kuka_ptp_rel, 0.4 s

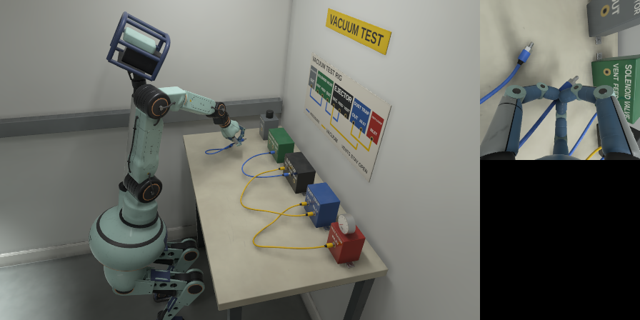R joints -32 -7 116 -24 28 85, 450 230 70, 52 22 -83, 71 -64 28, 2, tips 0 -9 132, 6 4 128, -8 7 133. Torso joints 58. Base. Camera 75 -1175 911, 22 81 -55, 97 -25 2

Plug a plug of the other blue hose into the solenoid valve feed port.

PTP_REL {A1 4.50, A2 7.59, A3 -7.86, A4 -15.61, A5 3.15, A6 26.23}
GRIP(0.0)
SET_thumb({thumb_x 0.0, thumb_y 3.4, thumb_z -2.1})
SET_index({index_x -4.0, index_y -2.1, index_z -2.5})
SET_middle({middle_x 4.9, middle_y -2.9, middle_z -3.4})
